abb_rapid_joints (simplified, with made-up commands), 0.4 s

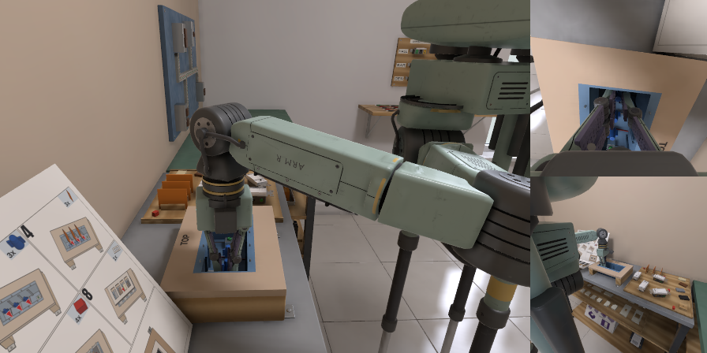R joints -70 94 80 117 82 97 45, 648 82 47, 0 0 -100, 100 -6 0, 9. Torso joints 590. Base. Camera 700 553 405, -23 -90 -37, -97 23 2
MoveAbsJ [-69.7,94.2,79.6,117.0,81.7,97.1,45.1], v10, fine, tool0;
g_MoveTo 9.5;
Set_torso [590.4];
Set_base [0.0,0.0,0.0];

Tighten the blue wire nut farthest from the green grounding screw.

MoveAbsJ [-70.0,96.7,80.3,116.7,79.4,95.5,14.1], v30, fine, tool0;
g_MoveTo 18.0;
Set_base [0.0,0.1,0.0];
